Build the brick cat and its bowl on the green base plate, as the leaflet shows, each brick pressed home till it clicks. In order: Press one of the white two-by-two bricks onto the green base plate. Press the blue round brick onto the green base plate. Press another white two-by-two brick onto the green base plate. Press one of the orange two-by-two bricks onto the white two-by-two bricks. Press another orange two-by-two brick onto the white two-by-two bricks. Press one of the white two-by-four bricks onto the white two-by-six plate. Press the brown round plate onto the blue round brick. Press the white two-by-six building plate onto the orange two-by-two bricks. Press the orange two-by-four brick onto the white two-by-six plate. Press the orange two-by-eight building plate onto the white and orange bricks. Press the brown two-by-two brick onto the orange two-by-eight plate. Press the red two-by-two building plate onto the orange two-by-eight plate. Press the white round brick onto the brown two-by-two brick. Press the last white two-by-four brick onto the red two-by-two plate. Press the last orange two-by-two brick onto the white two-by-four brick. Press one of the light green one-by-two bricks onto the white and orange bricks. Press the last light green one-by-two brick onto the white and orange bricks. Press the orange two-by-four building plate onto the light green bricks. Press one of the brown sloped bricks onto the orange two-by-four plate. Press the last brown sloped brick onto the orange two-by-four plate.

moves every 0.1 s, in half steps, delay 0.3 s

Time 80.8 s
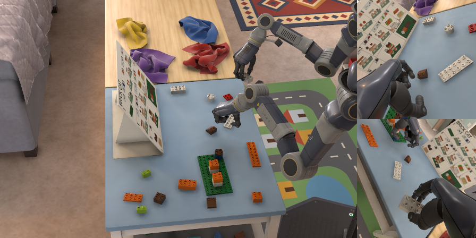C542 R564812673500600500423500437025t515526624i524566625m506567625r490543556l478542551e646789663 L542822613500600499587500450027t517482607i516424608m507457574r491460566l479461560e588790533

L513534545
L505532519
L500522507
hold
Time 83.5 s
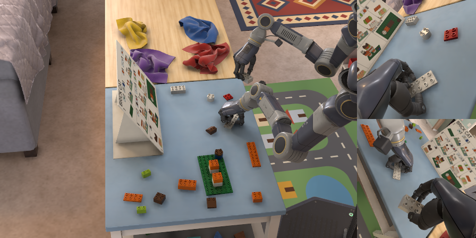C542 R564812673500600500423500437025t515526624i524566625m506567625r490543556l478542551e646789663 L548841631499600500590501456019t516479606i517434608m507457574r490460566l479461560e587788544

L498476503t501490497i502510496m500500497r500500497l501499497
L498464503m500500497
L498466503i502511496m500500497r500500497l500500498
L498476503m500500497r499500497l500500498e492500486
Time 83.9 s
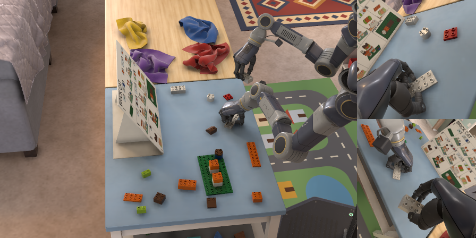C542 R564812673500600500423500437025t515526624i524566625m506567625r490543556l478542551e646789663 L548840631500600500590500456016t517476607i517434607m507457571r491460563l479461557e587788544

hold
Lm500500497r500499498l500499498
hold
hold
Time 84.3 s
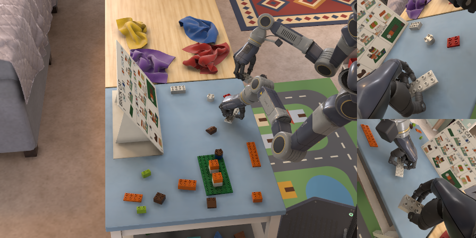C542 R564812673500600500423500437025t515526624i524566625m506567625r490543556l478542551e646789663 L548832631499600500590501456015t517475607i518433608m507457567r491460560l479460554e585787544

Lm500499498r499499499l500499499
Rt503535486i497481494m499483493
Le487494483
Lt500491496i502511495m500499499r500499499e470484480
Le464478479
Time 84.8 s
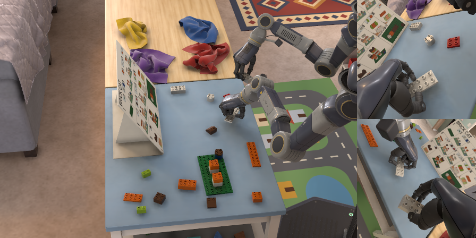C542 R564812673500600500423500437025t515526624i524566625m506567625r490543556l478542551e646789663 L548832631499600500590501456016t517475607i518433608m507456563r490459557l479459552e585787544

Le461476480
Le460472481
L500502504r500499499e459468483
L500502504e458464485
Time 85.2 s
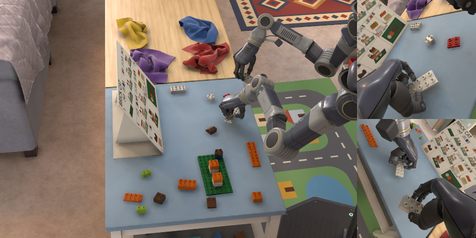C542 R564812673500600500423500437025t514526624i524566625m507567625r490543556l478542551e646789663 L548832631499600500590501456016t517475607i518433608m507455562r490458557l478458551e577781543

Le464468486
hold
hold
L496484495
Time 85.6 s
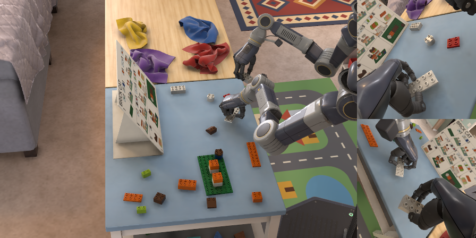C542 R564812673500600500423500437025t514526624i524566625m507567625r490543556l478542551e646789663 L548832631499600500590501456016t517475607i518433608m507455562r490458556l478458551e570775543

L493466484500496500500
L483464453500488500500e490500441
L475474423498482499500e496506419
L472484409498478499500e507512409
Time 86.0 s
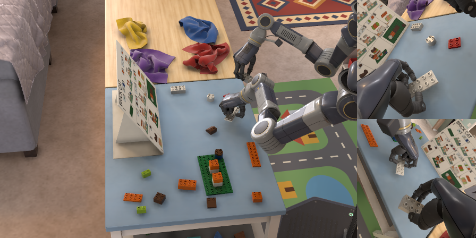C542 R564812674500600500423500437025t514526624i524566625m507567625r490543556l478542551e646789663 L547828629499600500590501457016t517475607i518433608m507455562r490457556l478458551e567773541

L472492405498478499500e516516405
L472498405498478499500e522514406
L472498405498478499500e527512409
L474496406498478499500e532508410
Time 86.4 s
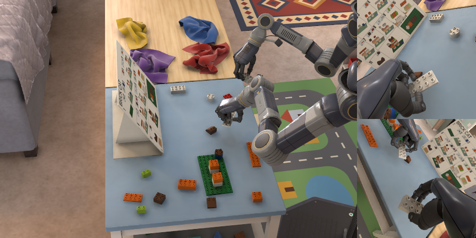C542 R564812673500600500423500437025t514526624i524566625m507567625r490543556l478542551e646789663 L542823610500600500596501471016t517475607i518433608m507455562r490457556l478458551e568775525

L472496405498478499500e534504413
L472498405498478499500e538502418
L472498405498478499500e541498422
L471496407498478499500e542494425
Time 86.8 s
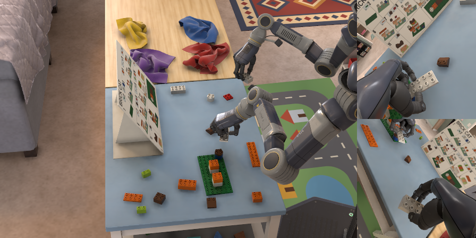C542 R564812673500600500423500437025t514526624i524566625m507567625r490543556l478542551e646789663 L536822588500600500599500488016t517475607i518433608m507455562r490457556l478458551e574777509

L471498407498478499500e543492430
L474508413498480499500e545494438
Rt505535485i496481493 L478518427498482499500e544496449
L484526456e534498466
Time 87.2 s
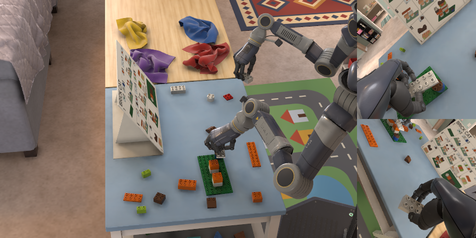C542 R564812673500600500423500437025t514526624i524566625m507567625r490543556l478542551e646789663 L531821569500600500600500503016t517475607i518433608m507455562r490457556l478458551e580776498

L493528484500496500500e523500481
L498520499
hold
hold
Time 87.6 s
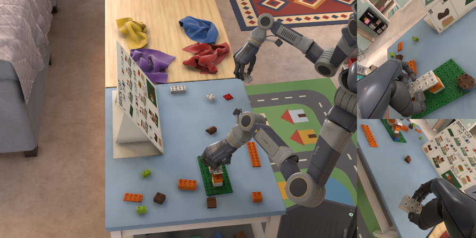C542 R564812673500600500423500437025t514526624i522567625m506567625r490543556l478542551e646789663 L527825555501600500599499513016t517475607i518433608m507455562r490457556l478458551e588776489

hold
L498506503498498499500
L499512502
L501514503500498500500
L501514503
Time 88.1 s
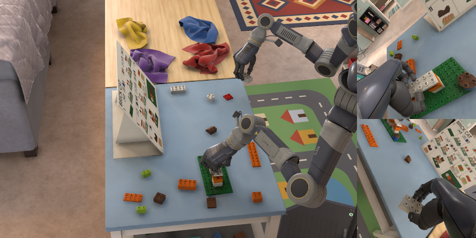C542 R564812673500600500423500437025t515526624i522567625m506567625r490543556l478542551e646789663 L527826554501600500599499514016t517475607i518433608m507455562r490457556l478458551e588777490

hold
L498504503
hold
hold
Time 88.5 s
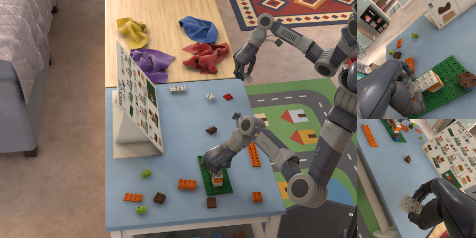C542 R564812673500600500423500437025t515526624i522567625m506567625r490543556l478542551e646789663 L527828554500600500599500515016t517475607i518433608m507455562r490457556l478458551e589778490

L498502503t500495498i501506498
L498500503t499500500i500501500
Rt504535486i499481493 L498498503t500502500i500499500
L498494503t500503500i500497500
L500486504t500504500i500496500
L501478503i499495500m500501503r500501502l500501501
L499484502t500501499m500501506r500503503l500501504
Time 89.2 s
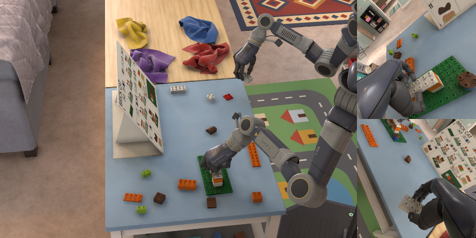C542 R564812673500600500423500437025t515526624i522567625m506567625r490543556l478542551e646789663 L527828554501600500599499515017t517476607i518433608m507455562r490457556l478458551e589778490

Li499498499m500500507r500502506l500501503
Lm500500506r500501504l501501506
Lm500500506r500500503
Lt500496500i500504500m500501505r500500505l501501504
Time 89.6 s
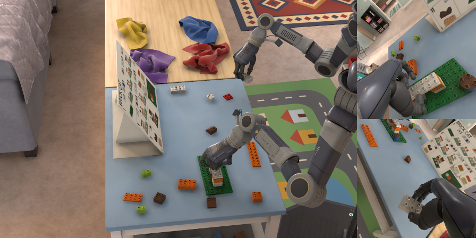C542 R564812673500600500423500437025t514526624i523566625m506567625r490543556l478542551e646789663 L527824554500600500599500515023t517479607i517428608m507456566r490460558l478459553e588777490

Lt501488500i501512500
hold
Lt500491500i501511500
Li501505500
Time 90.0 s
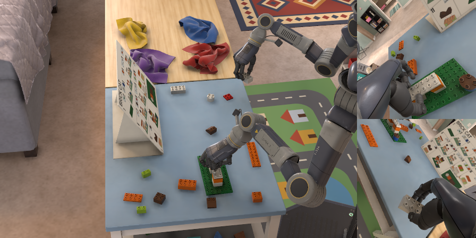C542 R564812673500600500423500437025t514526624i523566625m506567625r490543556l478542551e646789663 L527824554500600500599499515022t517479606i517428607m507456573r490460563l479461558e588777490

Lt500497500
Lt500503500i500502500
Lt500502498i500505498m500500498r500500499l500500499
Lt500499500i499500500m499500500r500499500l500500501
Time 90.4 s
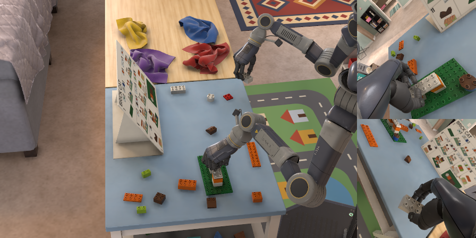C542 R564812673500600500423500437025t514526624i523566625m506567625r490543556l478542551e646789663 L527824554500600500599499515003t517467607i518441608m507457574r490460566l479461559e588777490

Lt500496499i500503499m500500499r500500499l500500499
Lt500498501i500498501m500500501r500500501l500500501
Lt500500499i500501500
L498504503t500499501i500498501
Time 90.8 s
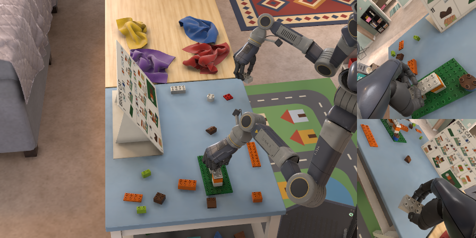C542 R564812673500600500423500437025t514526624i523566625m506567625r490543556l478542551e646789663 L527824554500600500599499515002t517467606i519444607m506457573r490460565l479461559e588777490

L500514504
L502526504
L501530503t500499500
L501532503e512500488
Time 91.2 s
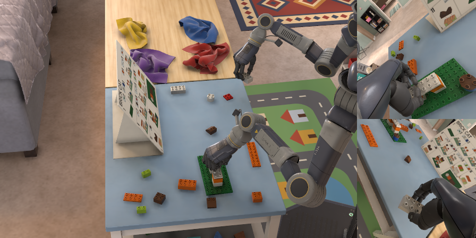C542 R564812673500600500423500437025t514526624i523566625m506567625r490543556l478542551e646789663 L527824554500600500599500515000t517465606i519443608m507457574r490460566l479461560e588777490

L501538503
L500536504t500501501i499500501r500500499
L500536504t501498501i500502501m500500498r500500498l500500498
L500534504t501495500i501504500m500500497r500500497l501500497
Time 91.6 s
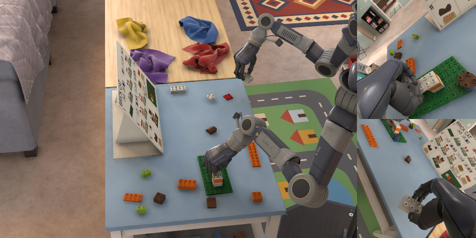C542 R565812673500600500423500437025t514526624i523566625m506567625r490543556l478542551e646789663 L527827554499600500599501515000t518462604i519444606m507457574r490460566l479461560e589778490

L501520505t501493499i501506499m500500497r500500497
L504504505m500500497r500500497l501499497
L506488506t501497500m500500497r500500497
Rt503535486m499482492 L501474505t501498500i500502501m500500497r500500497l500500498
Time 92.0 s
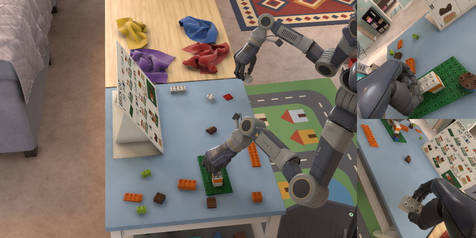C542 R564812674500600500423500437025t514526624i523566625m506567625r490543556l478542551e646789664 L526828554499600500599501515000t518459602i520446603m507457572r490460564l479461558e589778490

L500464504t500505503i499495503m500499503r500500502l500500502
L499468502e497482482
L498482503i499496502r500500503l500500502
Lm500500502r500500502l500500502
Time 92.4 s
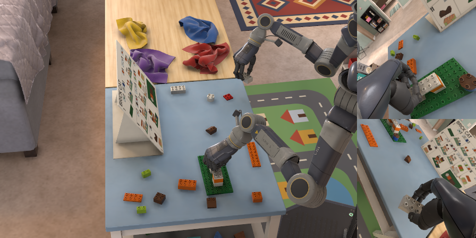C542 R564812674500600500423500437025t514526624i523566625m506567625r490543556l478542551e646789664 L527824554500600500599500515000t518459604i520447605m507457568r490460561l479460555e588777490

Lr500500502
L499502502m500500501
Lm500500501l500501501
hold
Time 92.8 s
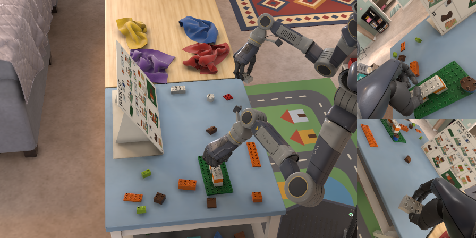C542 R564812673500600500423500437025t514526624i523566625m506567625r490543556l478542551e646789663 L527820554500600500599500515000t518463606i519442608m507456573r491460564l479460558e586776489

R499500502 L498498503t500504500i500496500
R496484495 L496480500500506500500t499512501i498487500
R491470483500504500500 L490464497500516500500t499516501i498482500
R481474449500508500500 L478468487500536500500t498513501i498486500
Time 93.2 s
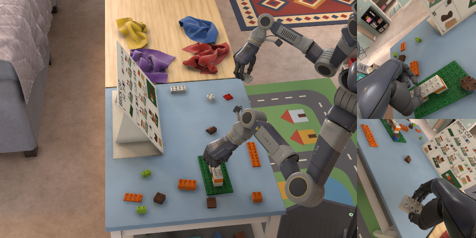C542 R564812673500600500423500437025t514526624i523566625m506567625r490543556l478542551e646789663 L527820554501600500599499515000t518464606i518442608m507456574r491460566l479461559e586775489

R470486420500512500500 L466480478500556500500t499509501e515442430
R465498405500514500500 L461492472500564500500t500504499e516432428
R464506403500514500500 L461498472500564500500t500502499e513430438
R466512404498514499500 L462500473501564498500
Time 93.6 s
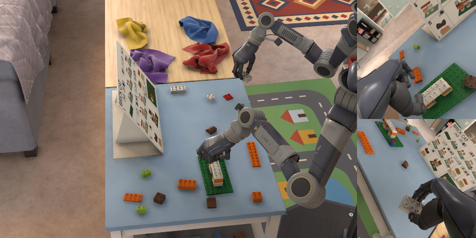C542 R560806662500600500419500441025t513526624i523566625m506567625r490543556l478542551e644790661 L523813551500600500599500488025t516480608i516424608m507456574r491460566l479461559e586767481

R466512408497514501500 L462502473501564498500
R465510410499514502500 L460500474502562501500
R466510411500514500500 L461500475502560501500
R467510409500514500500 L461500475502560501500
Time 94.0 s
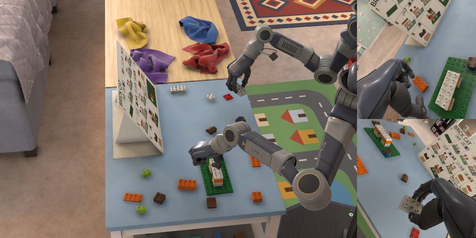C542 R554807643501600500414500449025t513526624i523566625m506567625r490543556l478542551e642792656 L516812545502600499585498448027t516482607i516424608m507456574r491460566l479461559e585756473

R467510406499514502500 L463500476502562501500
R467512406499514502500 L463502476502564501500
R467512406500514500500 L463502476500566500500
R465510405500514500500e434476482 L465502477500564500500
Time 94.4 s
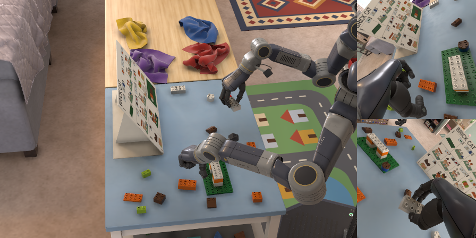C542 R546808622500600500409500459025t513526624i523566625m506567625r490543556l478542551e638793651 L507812539501600499553499415027t516482607i516424608m507456574r491460566l479461559e581748472

R465510405500514500500e431472476 L468500479500558500500
R465510405499514502500t505535486i498482494e429470463 L476500486500544500500
R468510405499514502500e428468453 L484502491499530502500
R468510405499516502500 L491502495499516502500
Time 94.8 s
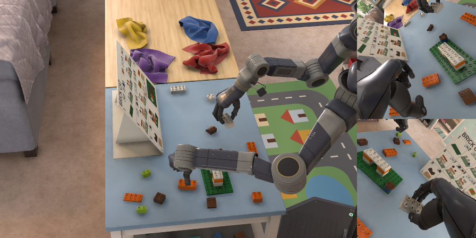C542 R539810600500600500405501469025t513526624i523566625m506567625r490543556l478542551e628790647 L499812533501600500507500400027t516482607i516424608m507456574r491460566l479461559e571750482

R468512405497516501500
R468518412498514499500
R471526423500512500500
R483530450499508502500
